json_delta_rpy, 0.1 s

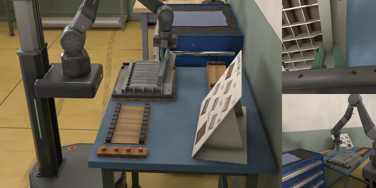R 510 -7 117, 0 -3 -100, 100 -7 0, 17. Base. Camera 584 -1817 853, -10 89 -45, 100 9 -3

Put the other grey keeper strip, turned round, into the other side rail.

{"arm": {"position": {"x": -1.5, "y": 0.2, "z": -6.4}, "rotation": {"roll": 0.3, "pitch": 0.0, "yaw": 0.4}, "grip": 0.00}}
